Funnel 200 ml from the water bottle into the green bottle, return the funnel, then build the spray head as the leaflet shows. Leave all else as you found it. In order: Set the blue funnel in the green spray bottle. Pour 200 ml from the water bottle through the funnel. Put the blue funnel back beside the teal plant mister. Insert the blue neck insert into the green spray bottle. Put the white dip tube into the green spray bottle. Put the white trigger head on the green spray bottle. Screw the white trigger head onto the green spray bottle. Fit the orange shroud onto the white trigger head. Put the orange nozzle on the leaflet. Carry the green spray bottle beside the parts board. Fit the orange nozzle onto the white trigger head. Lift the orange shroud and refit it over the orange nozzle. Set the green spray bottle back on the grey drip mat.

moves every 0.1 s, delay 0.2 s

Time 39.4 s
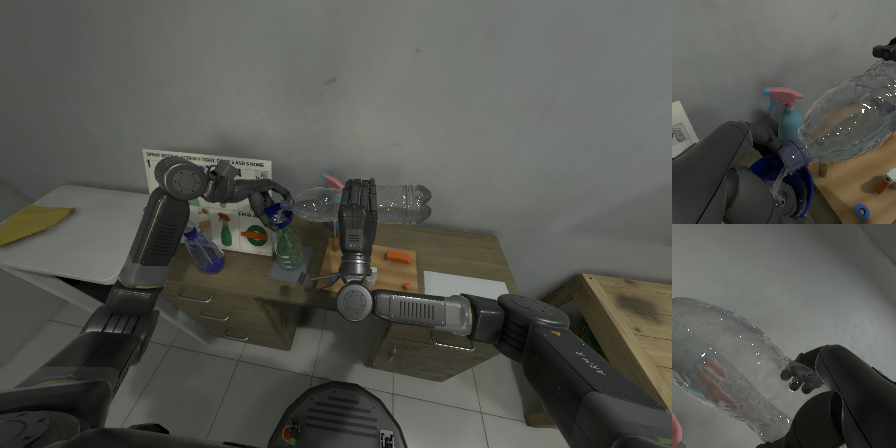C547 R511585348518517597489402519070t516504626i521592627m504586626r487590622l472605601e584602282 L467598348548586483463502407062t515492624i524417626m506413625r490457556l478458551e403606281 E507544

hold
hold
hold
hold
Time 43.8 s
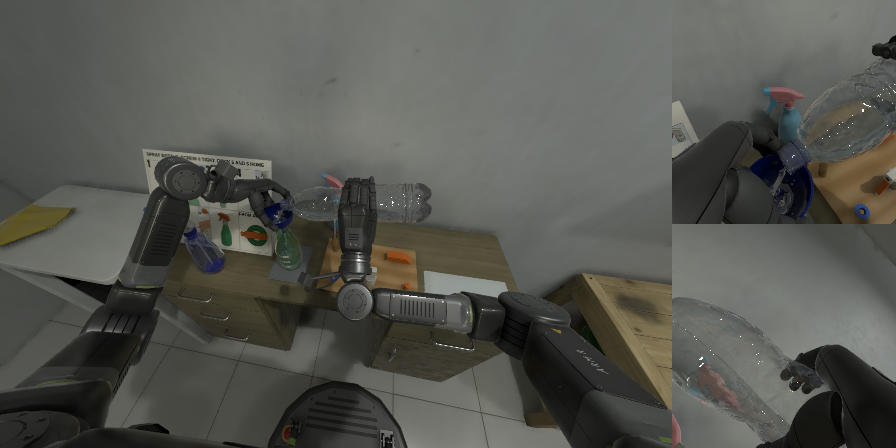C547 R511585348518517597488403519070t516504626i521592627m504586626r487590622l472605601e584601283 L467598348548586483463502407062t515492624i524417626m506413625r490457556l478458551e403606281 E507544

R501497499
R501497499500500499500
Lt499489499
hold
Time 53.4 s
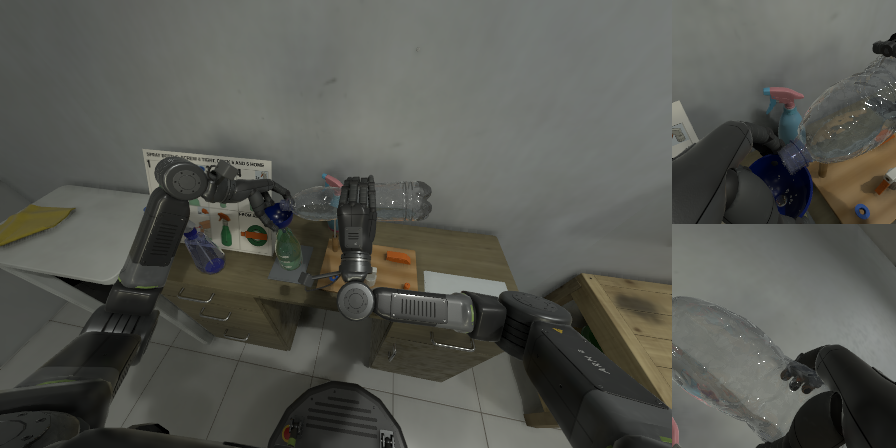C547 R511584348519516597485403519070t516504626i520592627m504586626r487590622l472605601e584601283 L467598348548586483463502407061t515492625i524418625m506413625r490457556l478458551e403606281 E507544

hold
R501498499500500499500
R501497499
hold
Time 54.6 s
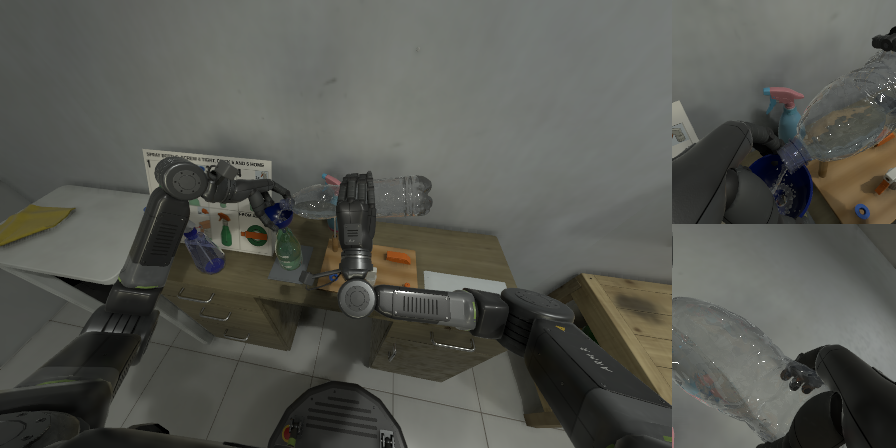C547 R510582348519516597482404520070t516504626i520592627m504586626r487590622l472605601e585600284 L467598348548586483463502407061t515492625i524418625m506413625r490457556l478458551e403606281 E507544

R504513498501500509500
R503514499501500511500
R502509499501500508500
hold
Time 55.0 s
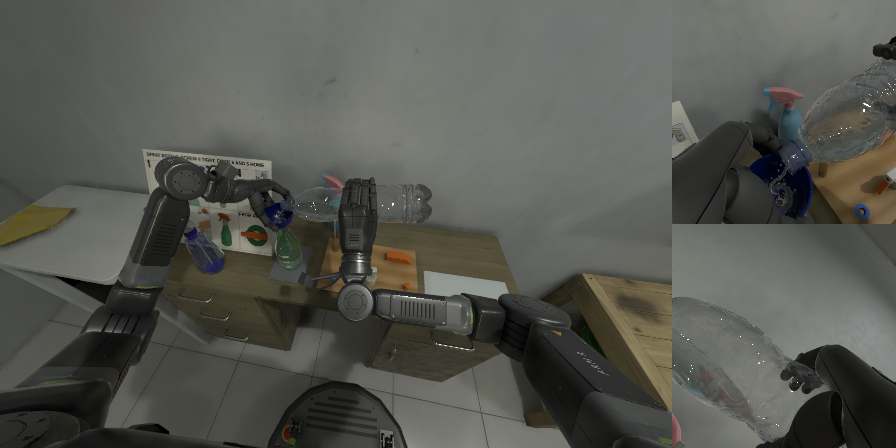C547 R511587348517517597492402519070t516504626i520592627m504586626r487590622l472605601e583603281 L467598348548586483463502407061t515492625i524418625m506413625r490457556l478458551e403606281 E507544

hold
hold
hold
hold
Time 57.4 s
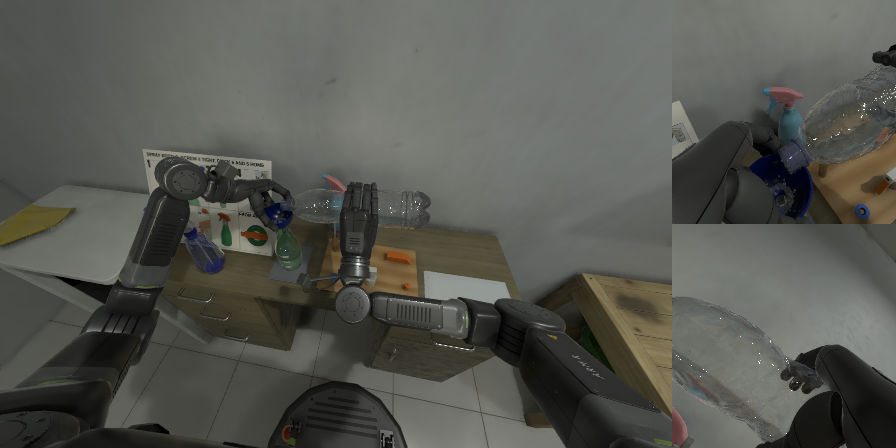C547 R511588348517517597495402518070t516504626i520592627m504586626r487590622l472605601e583604281 L467598348548586483463502407061t515492625i524418625m506413625r490457556l478458551e403606281 E507544

hold
hold
hold
hold
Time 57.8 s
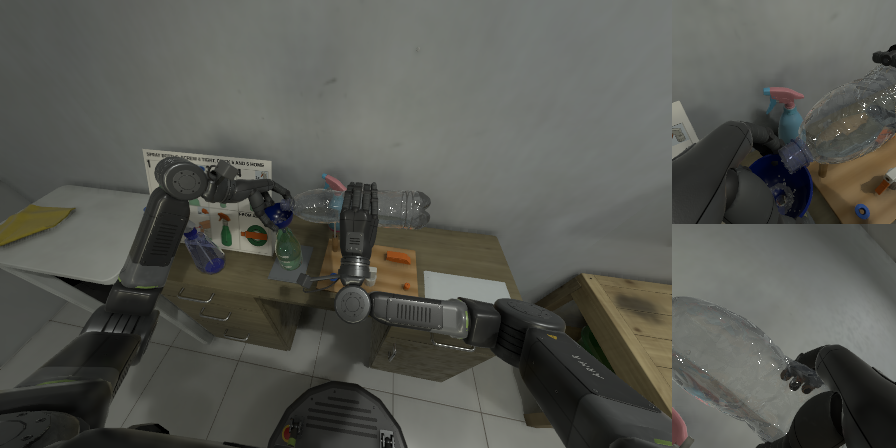C547 R511588348517517597495402518070t516504626i520592627m504586626r487590622l472605601e583604281 L467598348548586483463502407061t515492625i524418625m506413625r490457556l478458551e403606281 E507544

hold
hold
hold
hold
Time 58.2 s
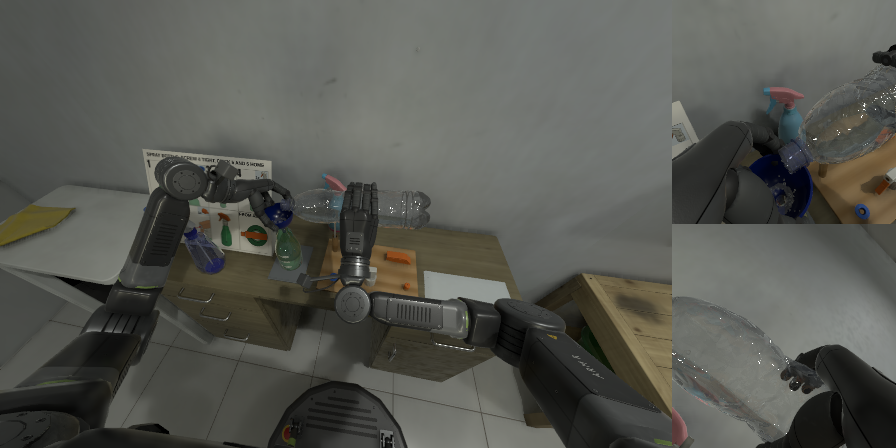C547 R511588348517517597495402518070t516504626i520592627m504586626r487590622l472605601e583604281 L467598348548586483463502407061t515492625i524418625m506413625r490457556l478458551e403606281 E507544

hold
hold
hold
hold
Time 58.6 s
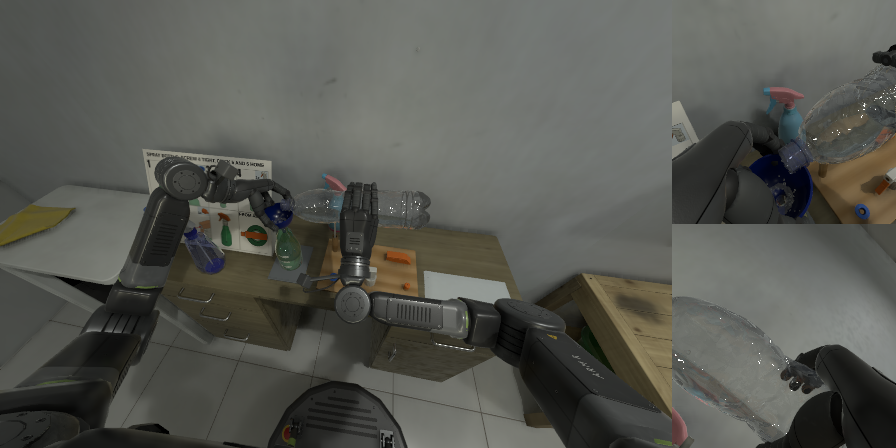C547 R511588348517517597495402518070t516504626i520592627m504586626r487590622l472605601e583604281 L467598348548586483463502407061t515492625i524418625m506413625r490457556l478458551e403606281 E507544

hold
hold
hold
hold
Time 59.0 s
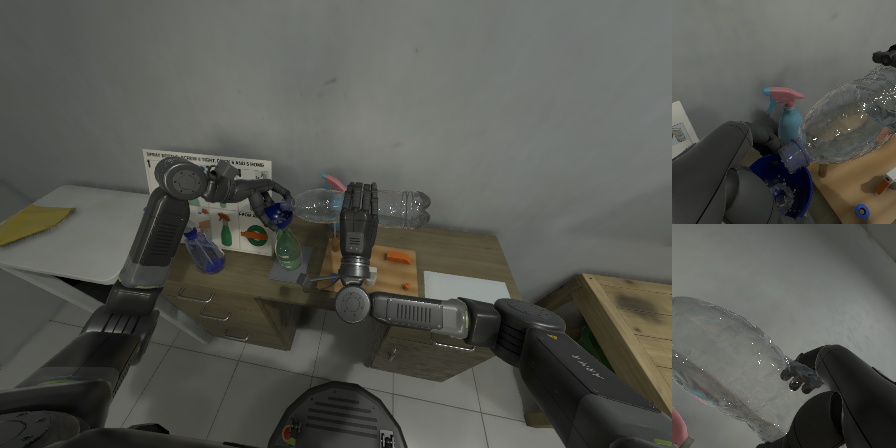C547 R511588348517517597495402518070t516504626i520592627m504586626r487590622l472605601e583604281 L467598348548586483463502407061t515492625i524418625m506413625r490457556l478458551e403606281 E507544

hold
hold
hold
hold
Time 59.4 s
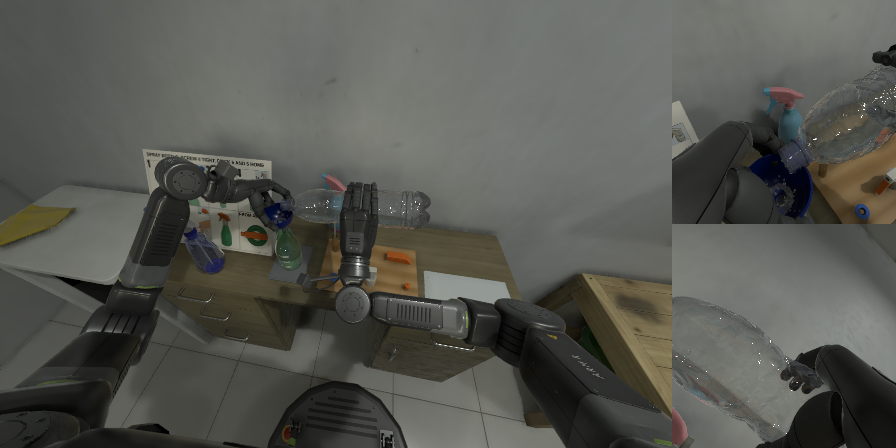C547 R511588348517517597495402518070t516504626i520592627m504586626r487590622l472605601e583604281 L467598348548586483463502407061t515492625i524418625m506413625r490457556l478458551e403606281 E507544

R501508499501500508500e496504498
R501516499502500516500e489511494
R499520499503500523500e483517491
R499517499503500526500e480518490
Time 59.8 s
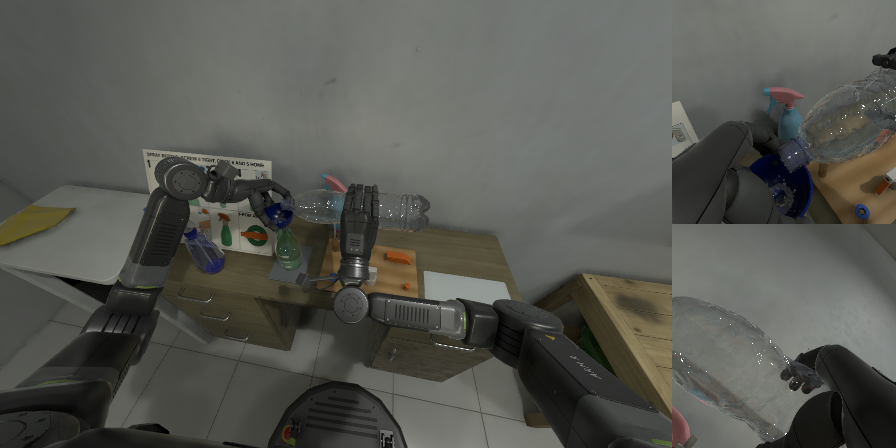C547 R511591348515518597505402517070t516504626i520592627m504586626r487590622l472605601e581606280 L467598348548586483463502407061t515492625i524418625m506413625r490457556l478458551e403606281 E507544

R500513499503500528500e479516491
R502508498503500528500e481513491
R511502498502501528500e490510491
R523497498501502528500
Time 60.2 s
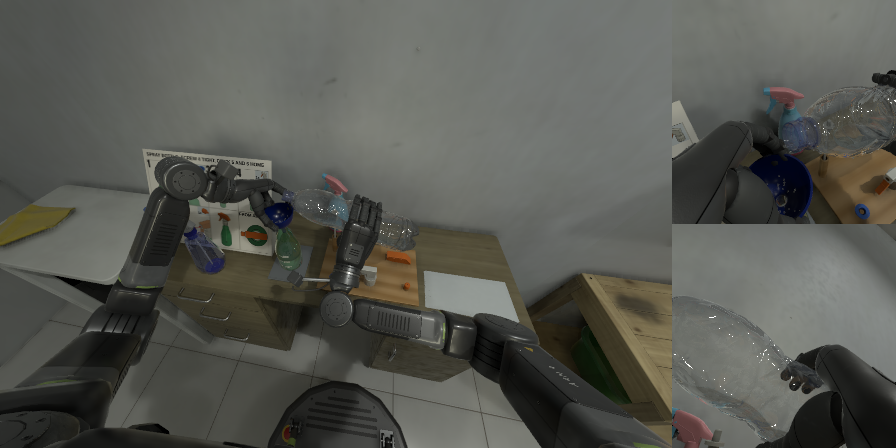C547 R511597348508518598542410513070t516504626i520592627m504586626r487590622l472605601e573613276 L467598348548586483463502407061t515492625i524418625m506413625r490457556l478458551e403606281 E507544

R537491498500503528500
R546489501499503527500
R547490511501504527500t500523500i500489501m500486498e510509484
R543493525503505527500e501506491
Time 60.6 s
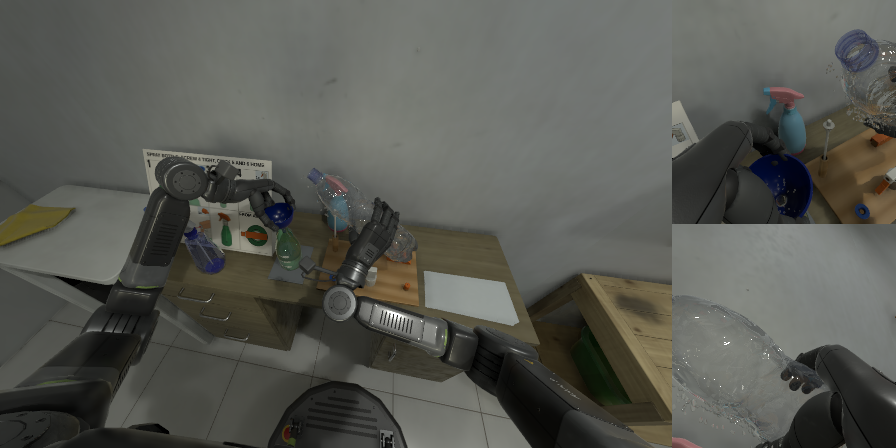C547 R523595348503520598574433511070t516504626i520592627m504586626r487590622l472605601e576616271 L467598348548586483463502407061t515492625i524418625m506413625r490457556l478458551e404606281 E507544

R534499541506507526500e492497508
R526503552509508525500e484489521
R521505558509508524500e476487524
R520507557509507523500e472486523
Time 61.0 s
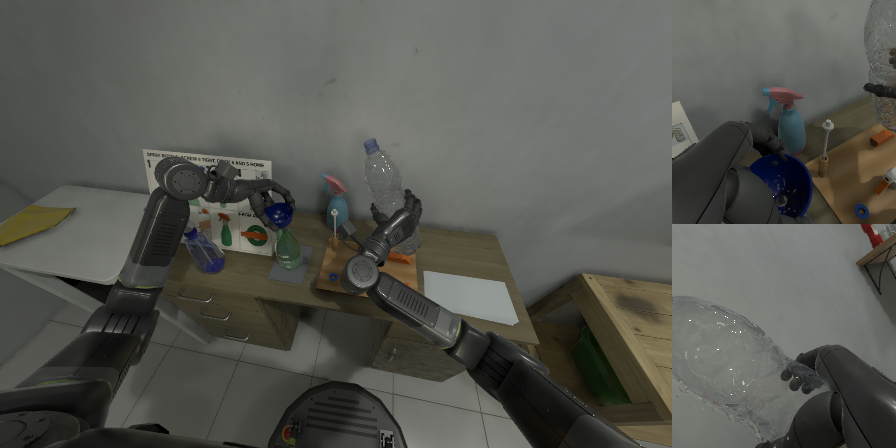C547 R538594363505513599594465500069t517505626i520591627m504586626r487590622l472605601e574615272 L467598348548586483463502407061t515492625i524418625m506413625r490457556l478458551e403606281 E507544

R516512547507506519500e475487519
R512518535506504515500
R507521520503502509500
R503520508501501504500
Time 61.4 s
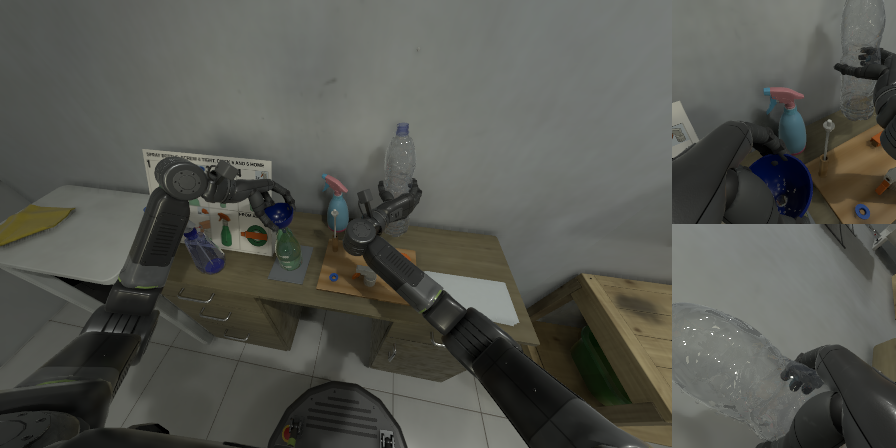C547 R545599382511505599599492489069t516505626i520592626m504586626r487589622l472605601e564611280 L467598348548586483463502407061t515492625i524418625m506413625r490457556l478458551e403606281 E507544

R501512501
hold
hold
R500499499
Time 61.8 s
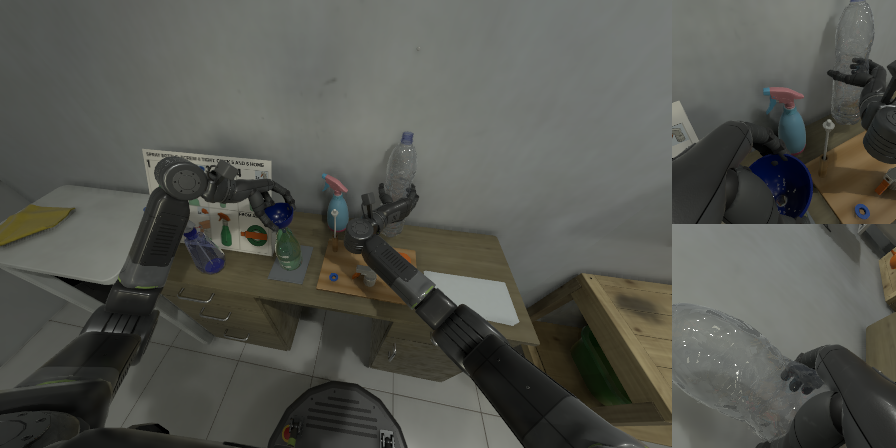C547 R546605385512504599599496488068t516505626i520592626m504585626r487589622l472606601e561611280 L467598348548586483463502407061t515492625i524418625m506413625r490457556l478458551e403606281 E507544

hold
hold
hold
hold
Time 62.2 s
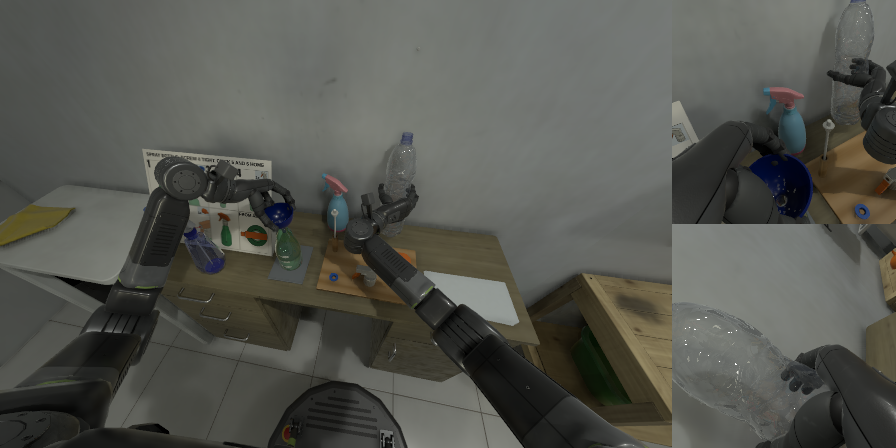C547 R546605385512504599599496488068t516505626i520592626m504585626r487589622l472606601e561611280 L467598348548586483463502407061t515492625i524418625m506413625r490457556l478458551e403606281 E507544

hold
hold
hold
hold
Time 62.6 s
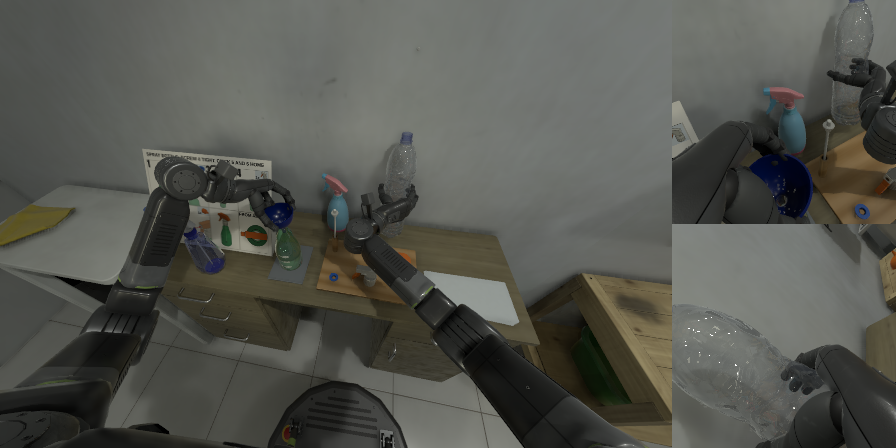C547 R546605385512504599599496488068t516505626i520592626m504585626r487589622l472606601e561611280 L467598348548586483463502407061t515492625i524418625m506413625r490457556l478458551e403606281 E507544

Rt502522500
hold
hold
Lt499489499
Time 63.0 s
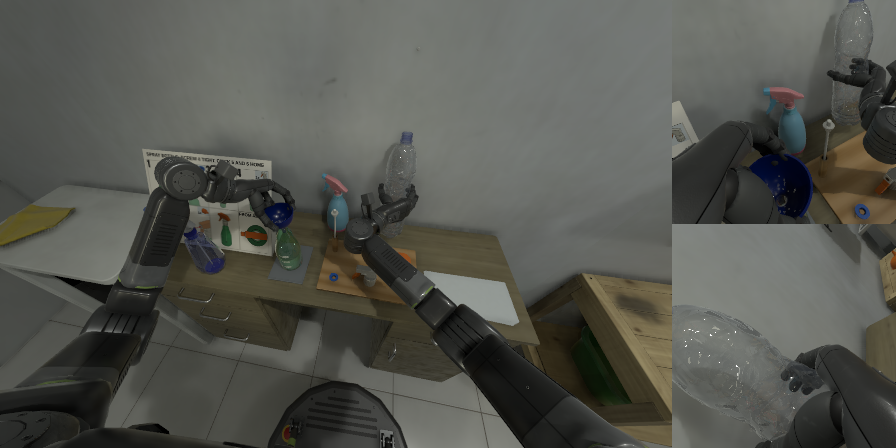C547 R546605385512504599599496488068t517506626i520592626m504585626r487589622l472606601e561611280 L467598348548586483463502407061t515492625i524418625m506413625r490457556l478458551e403606281 E507544

hold
hold
hold
hold
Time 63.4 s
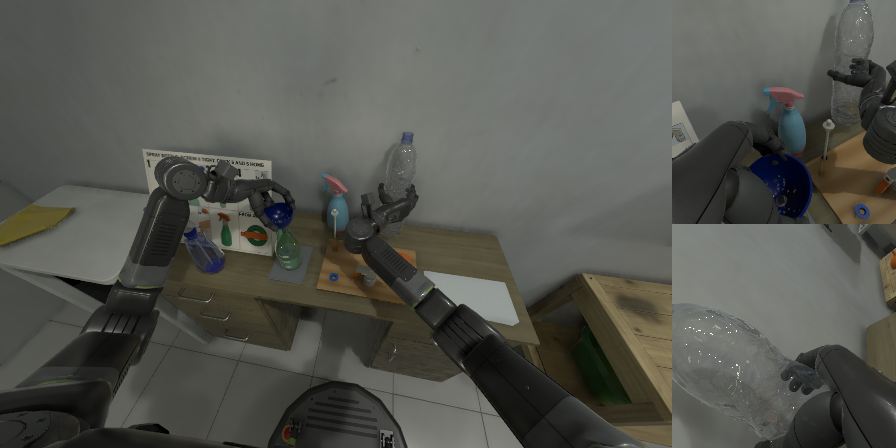C547 R546605385512504599599496488068t517506626i520592626m504585626r487589622l472606601e561611280 L467598348548586483463502407061t514491624i524418625m506413625r490457556l478458551e403606281 E507544

hold
hold
Rt499522500i501488501
hold
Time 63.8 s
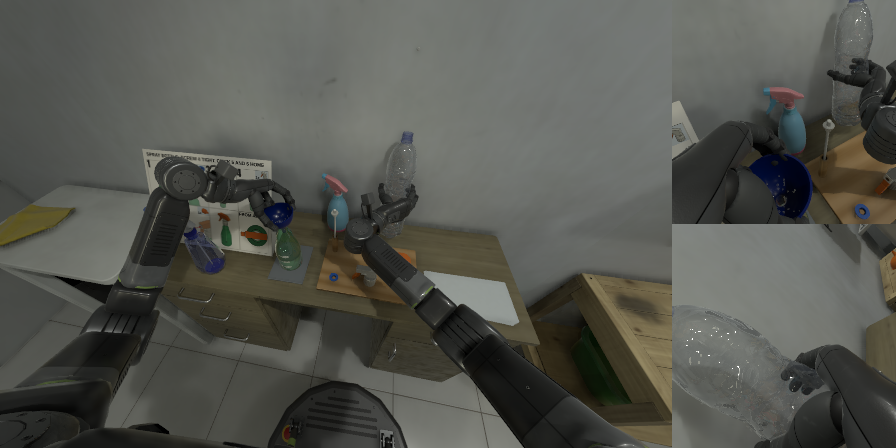C547 R546605385512504599599496488068t517506626i520592626m504585626r487589622l472606601e561611280 L467598348548586483463502407061t514491624i524418625m506413625r490457556l478458551e403606281 E507544

hold
hold
hold
hold
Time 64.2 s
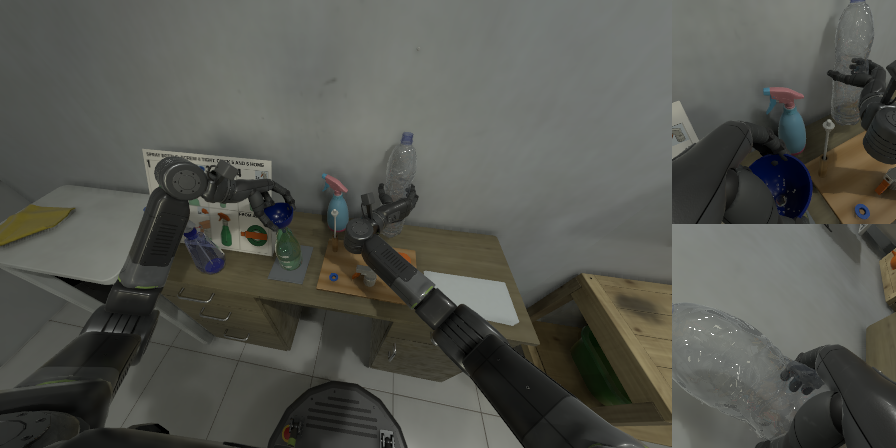C547 R546605385512504599599496488067t517506626i521591626m504585626r487589622l472606601e561611280 L467598348548586483463502407061t514491624i524418625m506413625r490457556l478458551e403606281 E507544

Lt501490500
hold
hold
hold
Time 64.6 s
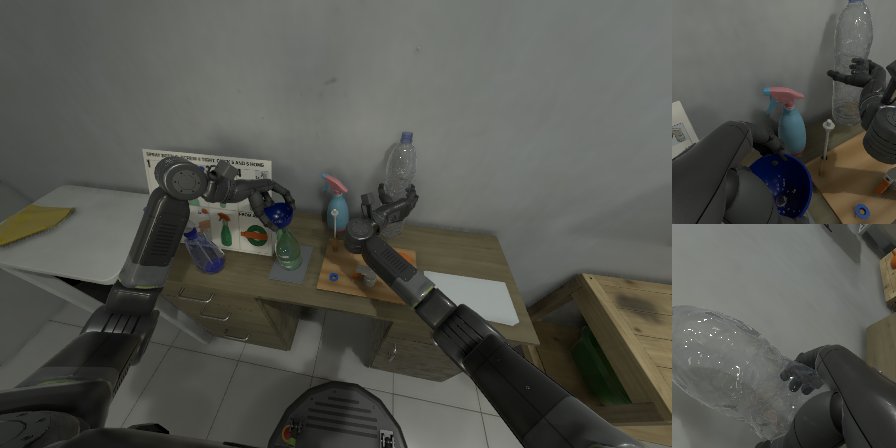C547 R546605385512504599599496488067t516506626i521591626m504585626r487589622l472606601e561611280 L467598348548586483463502407061t514492624i524418625m506414625r490457556l478458551e403606281 E507544

hold
hold
hold
R501503499503500500500
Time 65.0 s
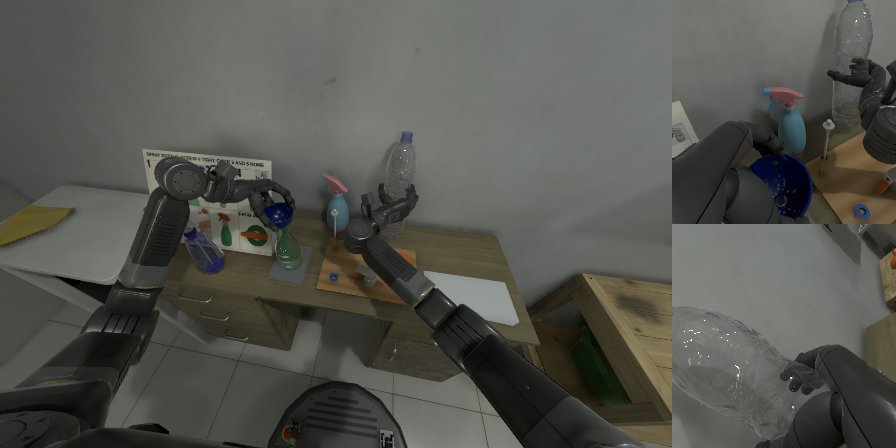C547 R546605385512504599599496488067t516506626i521591626m504585626r487589622l472606601e561611280 L467598348548586483463502407061t515492624i524418625m506414625r490457556l478458551e403606281 E507544

R501507499506500500500
R501509499507500500500
R501507499506500500500
R500504499
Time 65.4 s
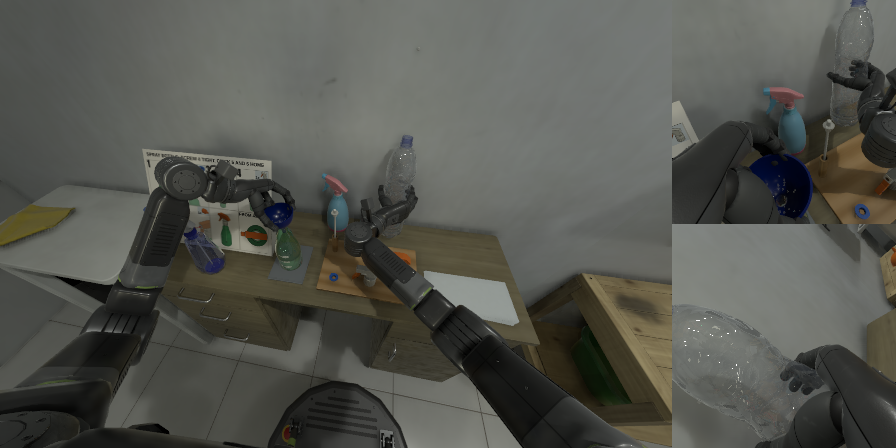C547 R546608385512498599599496488067t516506626i521591626m504585626r487589622l472606601e560611280 L467598348548586483463502407061t515492624i524418625m506414625r490457556l478458551e403606281 E507544

hold
hold
hold
hold
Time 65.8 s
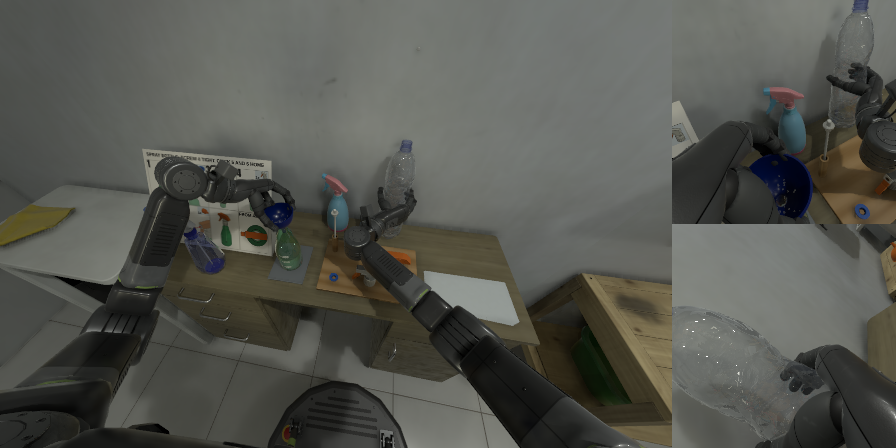C547 R546609385512495599599497488067t516506626i521591626m504585626r487589622l472606601e560611279 L467598348548586483463502407061t515492624i524418625m506414625r490457556l478458551e403606281 E507544

hold
Rt501522500i499489501m500487497
hold
R501500499
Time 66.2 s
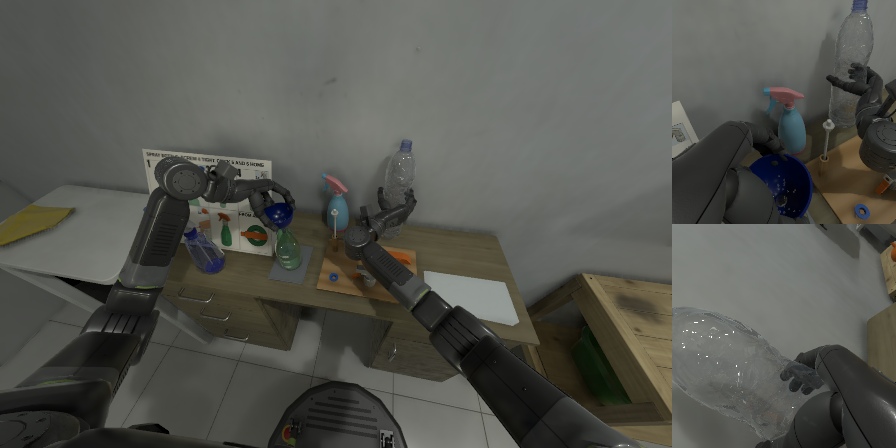C547 R546609385512495599599497488067t516506626i520591626m504585626r487589622l472606601e560611279 L467598348548586483463502407061t515492624i524418625m506414625r490457556l478458551e403606281 E507544

R501502499
R501503499
R501504499
R501503499
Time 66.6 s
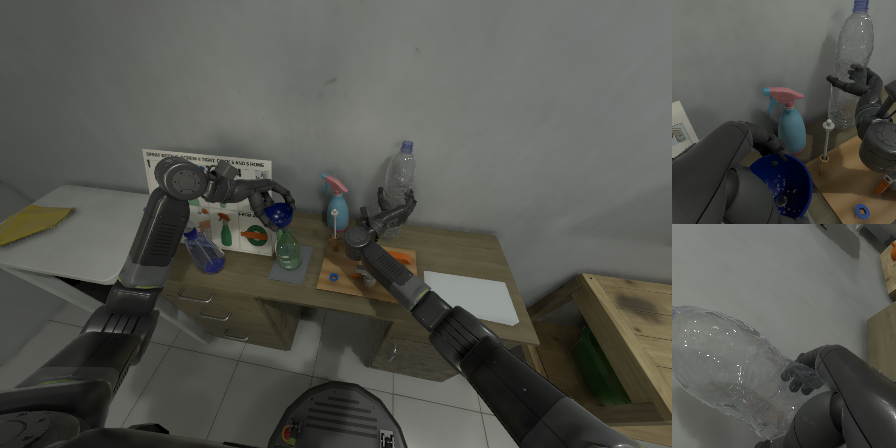C547 R546610385512495599599497488067t517506626i519591626m503585626r487588622l472606601e560612279 L467598348548586483463502407061t515492624i524418625m506414625r490457556l478458551e403606281 E507544

R501503499
R501498499
hold
hold
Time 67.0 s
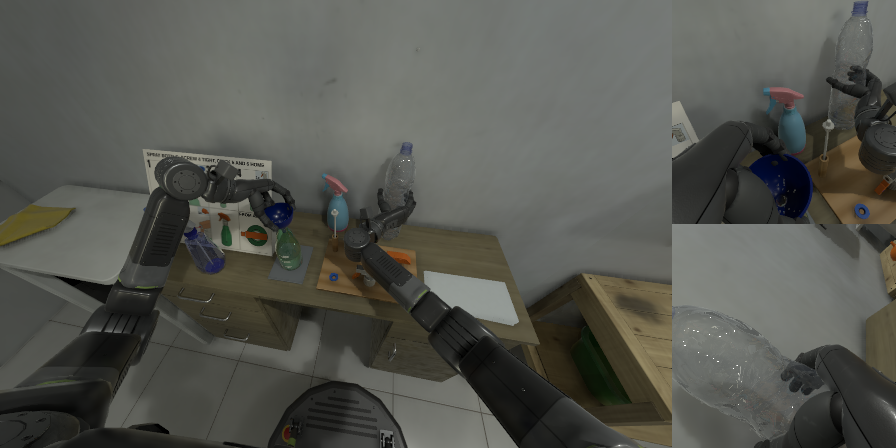C547 R546611385512495599599497488067t517506626i520591626m504585626r487588622l472606601e559612280 L467598348548586483463502407061t515492624i524418625m506414625r490457556l478458551e403606281 E507544

hold
hold
Rt499522500i501489501r500497500
Rt499512501i501494501m500493499r500499500
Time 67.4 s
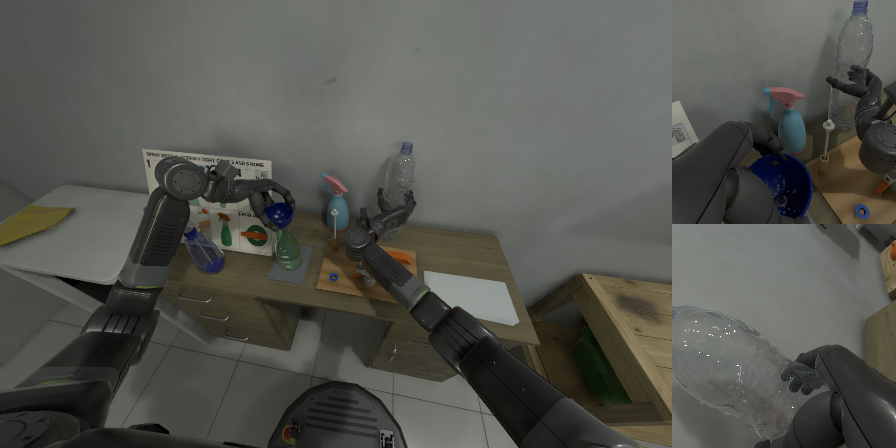C547 R546611385512495599599497488067t517506626i520591626m503585626r487588622l472606601e559612279 L467598348548586483463502407061t515492624i524418625m506414625r490457556l478458551e403606281 E507544

R501499499t500501500i500499500m500499500r500499500
Rt500499500i500501500m500501500r500501500l500501499
Ri500501500m500501499r500502500l500502499
Rt500501501i500501501m500502500r500503500l500503498
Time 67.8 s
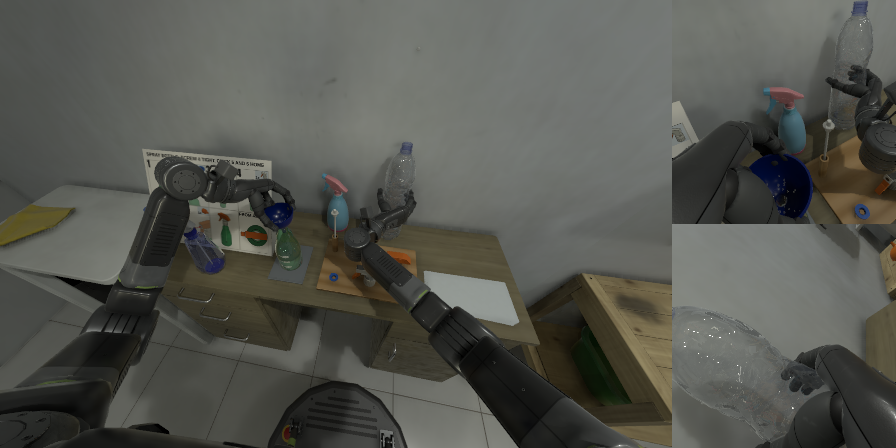C547 R546611385512495599599497488073t517502625i520593626m503586627r487589622l472606601e559612279 L467598348548586483463502407061t515492624i524418625m506414625r490457556l478458551e403606281 E507544

Rt500500501i500501501m500502500r500503500l500503498
Rt500493499i500506499m500511499r500511500l500505496
Rt499486495i501513495m501525497r500517499l500512490
Rt498478490i501520490m501524495r500519495l498516484
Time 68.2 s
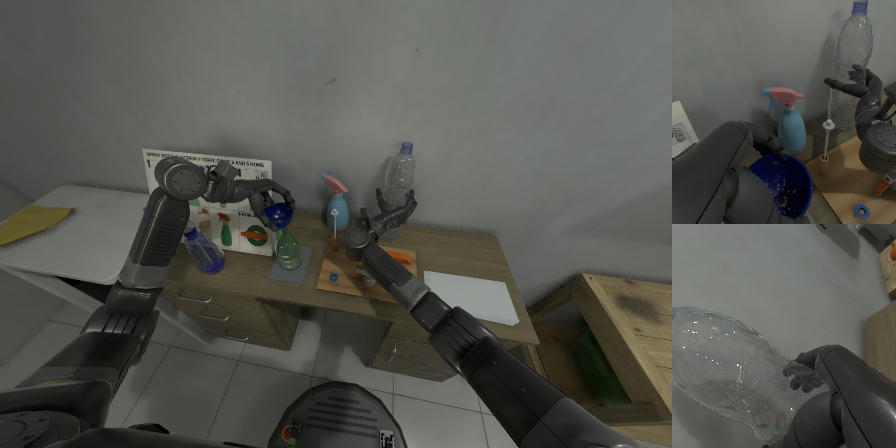C547 R546611385512495599599497488083t517496625i520599626m503589626r487592622l472609599e559612279 L467598348548586483463502407061t515492624i524418625m506414625r490457556l478458551e403606281 E507544

Rt497479488i501521488m501519492r500516493l498510490
Rt498489494i501510494r500510494l498505495
Rt500500499i500500499m500504497r500506496l499502497
Ri500496503l499502498
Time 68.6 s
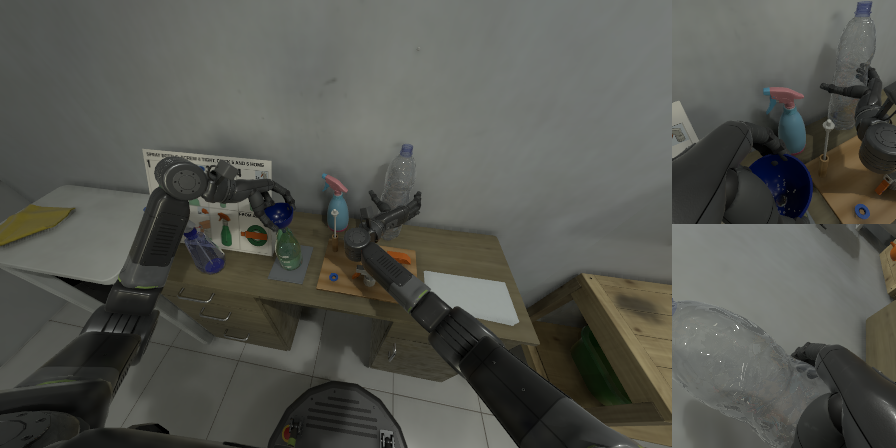C547 R546611385512495599599497488096t515473615i521621615m504616620r487615617l470623586e559612279 L467598348548586483463502407061t515492624i524418625m506414625r490457556l478458551e403606281 E507544

Ri500497502l500501499
Rl500499501
Rl501497503
Rl501497504
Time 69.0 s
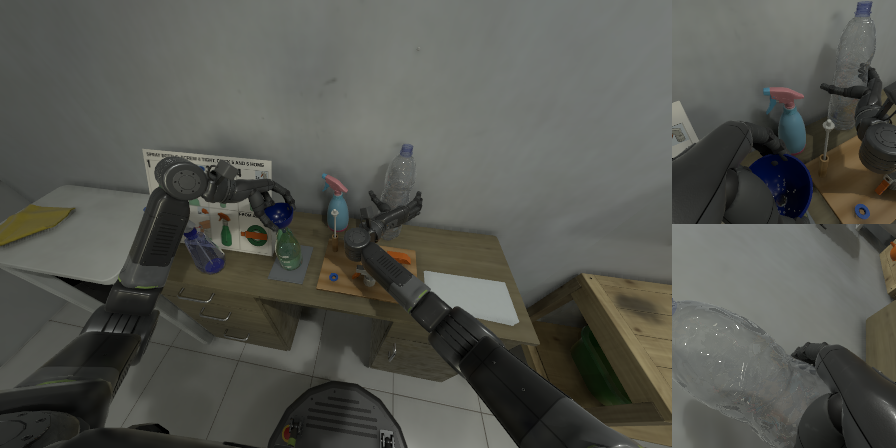C547 R546611385512495599599497488096t515475615i521618617m504619618r487619614l470624585e559612279 L467598348548586483463502407061t515492624i524418625m506414625r490457556l478458551e403606281 E507544

Rl501497503
Rl501497504
Rl501496504
Rl501496504
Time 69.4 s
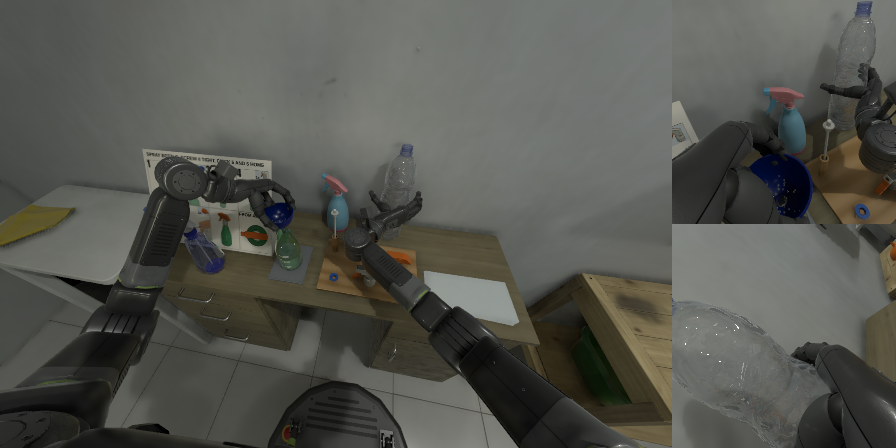C547 R546611385512495599599497488096t515476616i521618617m504619618r487619614l471619590e559612279 L467598348548586483463502407061t515492624i524418625m506414625r490457556l478458551e403606281 E507544

hold
hold
hold
R500494493
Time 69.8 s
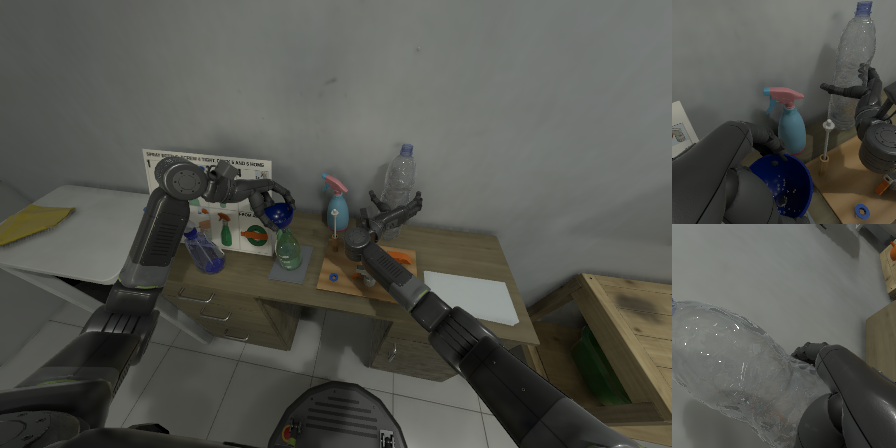C547 R546611385512495599599497488096t515476616i521618617m504619618r487619614l472615594e559612279 L467598348548586483463502407061t515492624i524418625m506414625r490457556l478458551e403606281 E507544

R498485480
R497481464
R495484450501500499500e519518475
R492481448504499492500e521514477
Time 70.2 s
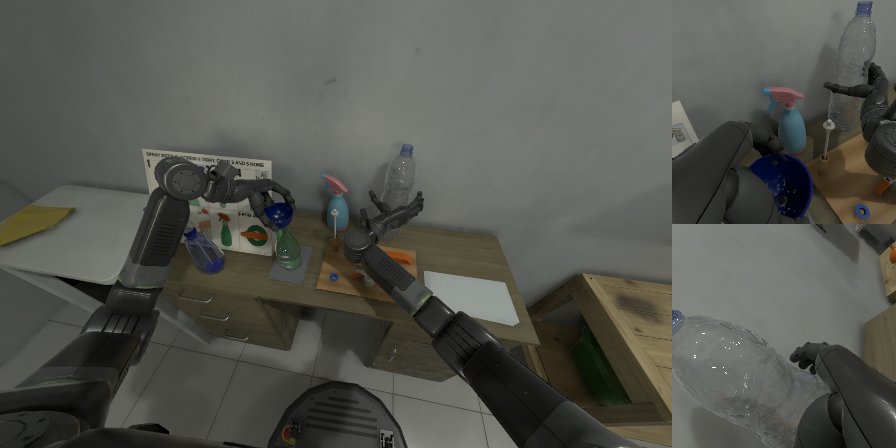C547 R545606378512496599599497488096t515476616i521618617m504618618r487619614l472615594e563615275 L467598348548586483463502407061t515492624i524418625m506414625r490457556l478458551e403606281 E507544

R488469462509497478500e525503490
R485455480513495465500e530491504
R484446494516493456500e537480514
R484441500517493453500e542471519
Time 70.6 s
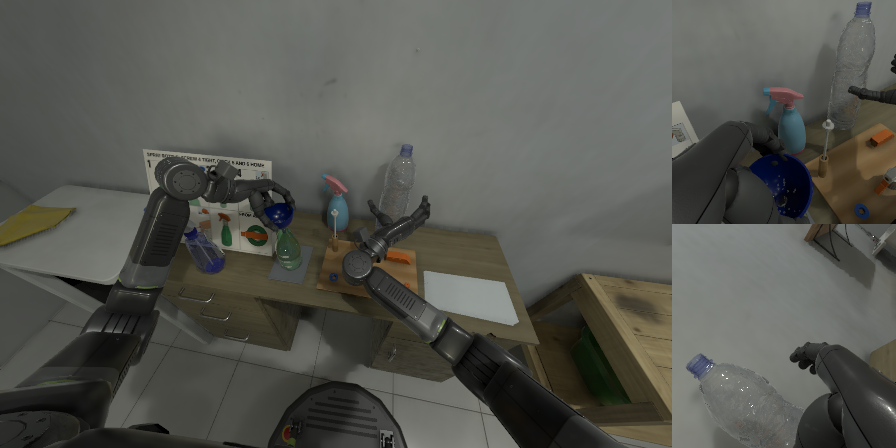C547 R540594363505484599595472490096t515476616i521618617m504618618r487619614l472615594e573617271 L467598348548586483463502407061t515492624i524418625m506414625r490457556l478458551e403606281 E507544

R485439502518493452500e545462520
R484442502518493452500e545457519
R483449501518495451500e544453516
R482461499517497452500e539453512
